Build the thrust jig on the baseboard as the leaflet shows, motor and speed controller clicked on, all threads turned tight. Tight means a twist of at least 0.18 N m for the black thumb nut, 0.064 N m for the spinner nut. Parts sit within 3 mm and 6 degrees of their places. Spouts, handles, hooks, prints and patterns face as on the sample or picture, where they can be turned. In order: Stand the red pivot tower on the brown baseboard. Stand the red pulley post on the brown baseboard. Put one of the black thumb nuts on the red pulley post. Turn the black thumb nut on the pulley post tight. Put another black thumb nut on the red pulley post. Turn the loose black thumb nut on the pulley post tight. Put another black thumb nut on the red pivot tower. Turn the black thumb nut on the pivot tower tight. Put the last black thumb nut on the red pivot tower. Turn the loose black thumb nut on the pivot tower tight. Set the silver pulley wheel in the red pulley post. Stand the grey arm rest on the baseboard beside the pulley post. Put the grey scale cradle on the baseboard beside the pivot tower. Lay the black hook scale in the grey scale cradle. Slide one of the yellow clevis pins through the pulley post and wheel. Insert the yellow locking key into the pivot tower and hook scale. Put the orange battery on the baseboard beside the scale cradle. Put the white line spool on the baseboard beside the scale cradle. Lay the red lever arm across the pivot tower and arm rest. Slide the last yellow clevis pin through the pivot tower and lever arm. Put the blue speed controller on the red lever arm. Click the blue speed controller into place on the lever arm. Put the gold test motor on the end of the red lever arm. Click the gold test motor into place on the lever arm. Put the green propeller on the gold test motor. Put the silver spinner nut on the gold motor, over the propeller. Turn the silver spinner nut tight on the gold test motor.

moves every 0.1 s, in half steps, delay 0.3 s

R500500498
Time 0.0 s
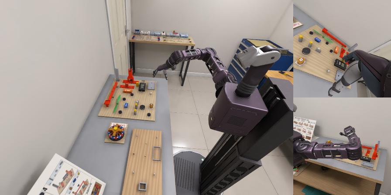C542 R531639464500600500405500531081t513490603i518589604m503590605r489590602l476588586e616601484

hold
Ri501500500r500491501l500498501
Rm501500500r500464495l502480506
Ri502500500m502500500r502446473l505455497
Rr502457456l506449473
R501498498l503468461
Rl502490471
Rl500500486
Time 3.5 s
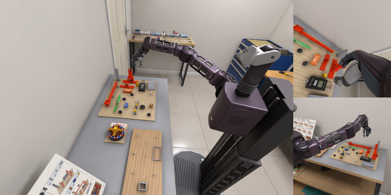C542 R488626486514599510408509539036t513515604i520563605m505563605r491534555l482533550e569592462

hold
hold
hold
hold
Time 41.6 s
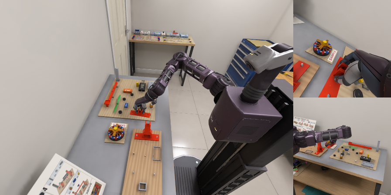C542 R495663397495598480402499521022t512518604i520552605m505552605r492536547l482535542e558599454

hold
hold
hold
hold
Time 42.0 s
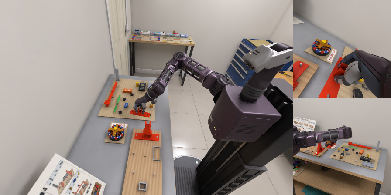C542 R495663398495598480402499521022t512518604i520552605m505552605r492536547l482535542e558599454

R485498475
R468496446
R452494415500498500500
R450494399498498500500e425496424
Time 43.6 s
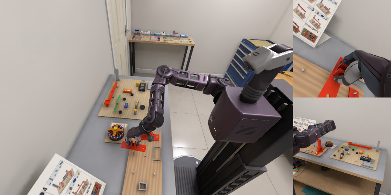C542 R490663337497598480401500515022t513517605i520551605m506552605r492536547l482535542e528600406

R544542435498492500500e501556448
R526540465e503562479
R511526487e503544495
hold
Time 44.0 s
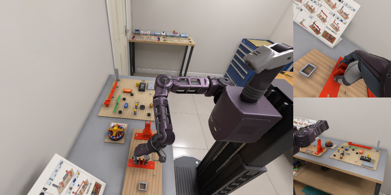C542 R501669318497598480400499510022t512518605i520551605m506552605r492536547l482535542e526604389

hold
R502500500
hold
hold
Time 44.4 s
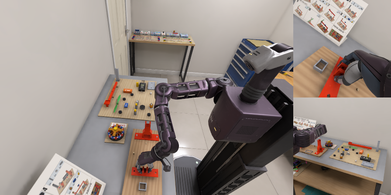C542 R504674313498598479400500508022t512517605i520551605m506552605r492536547l482535542e527613386

hold
hold
R502498501
hold
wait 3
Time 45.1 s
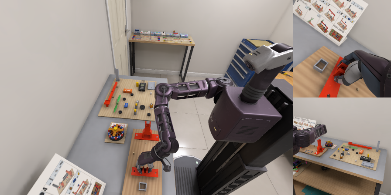C542 R504675313498598479400500508022t512517605i520551605m506552605r492536547l482535542e527613386

hold
Rt502513497
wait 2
R498502499500502500500
R494506500e502518500
R496508499500502500500e503526503
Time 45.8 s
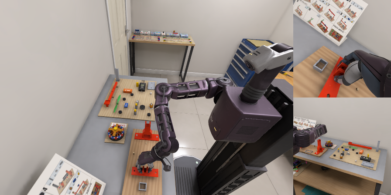C542 R505674313498598479400500508022t513518605i520552605m506552605r492536547l482535542e527613386

R498508500e503528505
R500506500e503522503
R501506498e503520503
R501506498e503520505
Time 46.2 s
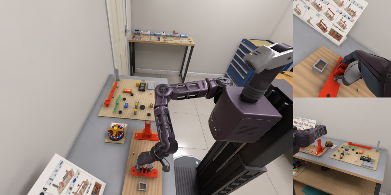C542 R504675313498598479400500509021t513518605i520552605m506552605r492536547l482535542e527615386

R502506500e503520505
Re503514503
Rt501514497i499493498m499494498
Rt501516496m499493497
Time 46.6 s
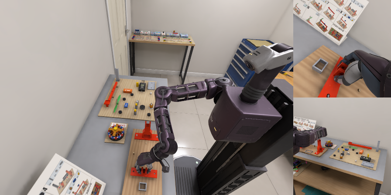C542 R503677313498598479400500509021t513518605i520552605m506552605r492536547l482535542e527620387

Rt501517496i499492497
hold
hold
R502502500
R502498500
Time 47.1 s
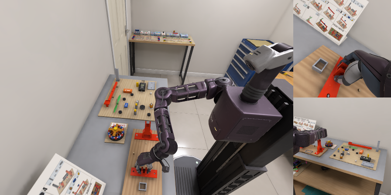C542 R503677313498598479400499509021t513518604i520551605m505552605r492536547l482535542e528621387

hold
R502498501t501514497i498493498m500494498
Rt501512498i499494499m500495499
R500498498m500495498
hold
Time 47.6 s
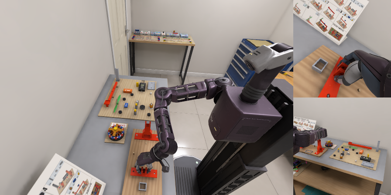C542 R503677313498598479400500509021t513518604i520552605m505552605r492536547l482535542e528621388

R501500496
R503500495
R505500497
R506500499
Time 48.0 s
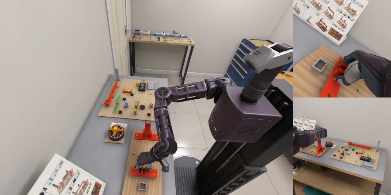C542 R503677313498598479400500509022t513517605i520551606m506552605r492536547l482535542e528621388

R506500500
R505500503t501513497i498492497m499494497
R502500501t502515497m499493497
Rt502516496i498491497m499492497
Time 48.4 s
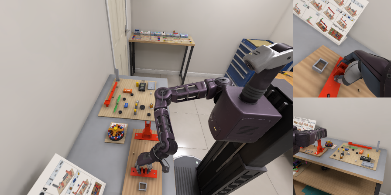C542 R503677313498598479400500509022t513518605i520552606m506552605r492536547l482535542e528621387

R501498498
R501500498t502511498i499494498m500494498
R501504498
hold
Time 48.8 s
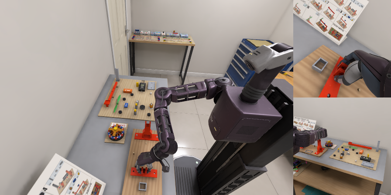C542 R503677313498598479400500509021t513518605i519552606m505552605r492536547l482535542e528621388

hold
hold
hold
hold
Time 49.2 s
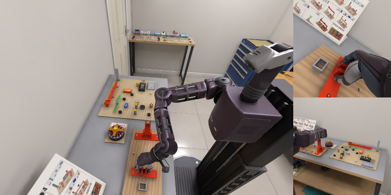C542 R503677313498598479400500509022t513518605i519552606m506552605r492536547l482535542e528622387

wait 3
R503504497
R503510497e504520501
R501514498e505522503
R502514500t501513497i499493498e505522505
R504512499t501514497i499491498m499492497e504516501
R504516499t501515496i499490497m499491496
R502522500i499489496
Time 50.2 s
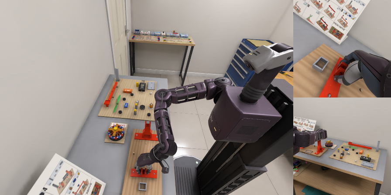C542 R503679313498598479400500509022t513518605i519552606m506553605r492536547l482535542e528624387

R502528500
R501532498
R503536497
R504532499t501517497i499493498m499494499
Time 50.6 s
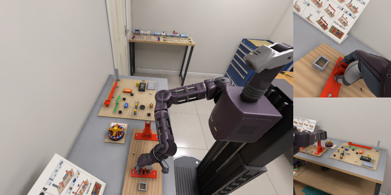C542 R503680313498598479400500509021t513519604i520552606m506553605r492536547l482535542e529626388

R504530499
R503522497
R502514500
R502506500
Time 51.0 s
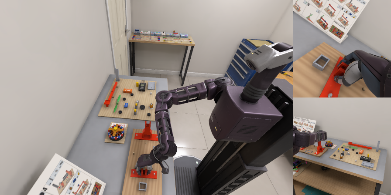C542 R503682313497598479400499509021t513518604i520551605m505552604r492536547l482535542e529627387

R502500500
R502498500
hold
hold
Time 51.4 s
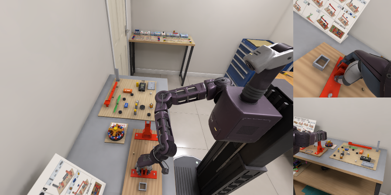C542 R503681313498598479400499509021t512518605i520552605m505552604r492536547l482535542e529627388

Rt501512497i499494498m500495498
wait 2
Rt501506499i499497499m500497499
Rt500501500i500500501m500500501
Rt500498500i500502500m500502500
Rt500496500i500504500m500504500
Rt500494500i500511499m500510500r500500501l500499501
Rt500497500m500511500r500497503l500498504
Rt501501500i500506500m500510500r500498505l500499503
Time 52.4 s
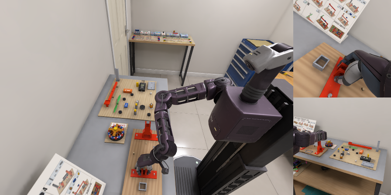C542 R503681313498598479400500509024t512516605i520553606m505553605r492536547l482535542e529627388

Rt501503500m500507500r500499503l501498503
Rr500500502l501499504
Rt500502500r500500502
Rm500500501
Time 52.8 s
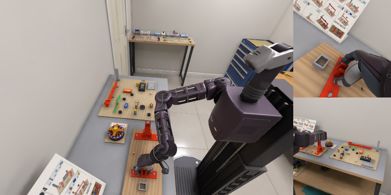C542 R504681313498598479400500509038t512513605i520563605m505564605r492533550l482533545e529627388

Rm500499501r500500502
Rm500498501r500500502l500500501
R501498498t500502500i500499500m500500499r500500502
R501482498t500508499i500496499m500497499r500500501l500501500e494478500
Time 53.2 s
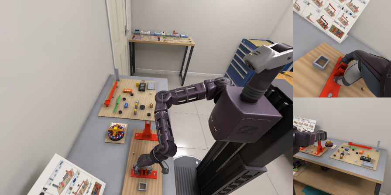C542 R503681313498598479400500509037t513516605i520563606m505567605r492534553l482532549e529627388

R501464498t501513498i499494499m500494499r500500498l500500498e489458499
R502450500t500499500i500501500m500497501r500500501l500500501e487444499
R499448504t500496500r500500501l500500501e489440505
R492458527502492500500e490440527
R485470553502482500500e495454561
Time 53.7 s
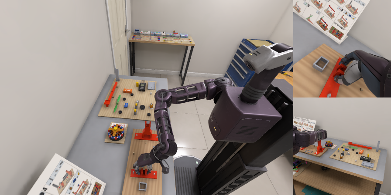C542 R504678313498598479400500509030t512519604i520559605m505564605r492534555l482533549e528623387

R475480582504472499500t500499500e502464597
R469484597504468499500t500501500e511472609
R462488604506466500500e518472613
R462490604507466502500e525470607
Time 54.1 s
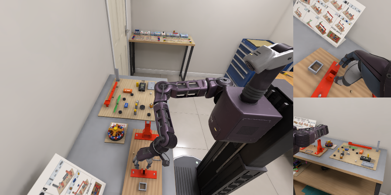C542 R502670318499598480400500504035t512515604i520562605m505563606r492534555l482533550e526613393

R467494605507468502500
R469494605507470502500
R475502607509472502500
R482504608509472502500e541478574
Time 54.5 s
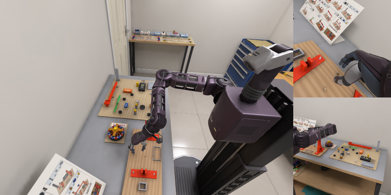C542 R495668338503599484402500481034t512516604i520563605m505563606r492534555l482533550e530607414

R494508607507474502500e548480575
R504514606507476502500e551482570
R519518607507478504500
R528516604507478504500
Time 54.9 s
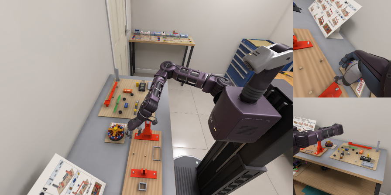C542 R490667360504599489407499462034t512516604i520563605m505563606r492534555l482533550e537603432

R542518601507480502500
R549518597507482502500
R558520593507484502500
R563520587507484502500e590520562
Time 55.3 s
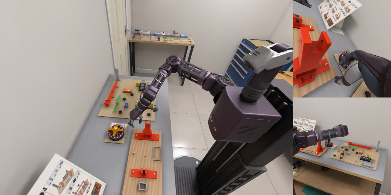C542 R492671381502600494415499448034t512516604i520563605m505563606r492534555l482533550e548601445

R569520584505486503500e592522553
R568520576505488503500e593524549
R553522555502490501500e571522529
R533524531
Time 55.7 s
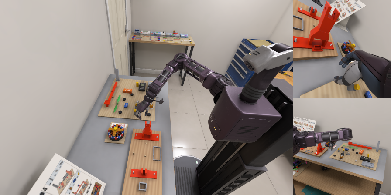C542 R503674400501600498421499439034t512516604i520563605m505563606r492534555l482533550e564602458

R513518511502498500500
hold
hold
hold
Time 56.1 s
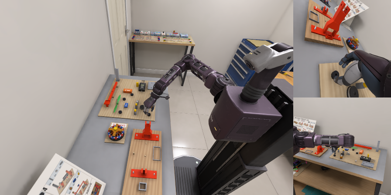C542 R513679412499600499425499433034t512516604i520563605m505563606r492534555l482533550e578607464

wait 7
R496510499
R492522502498500500500
R492530502
R498528499
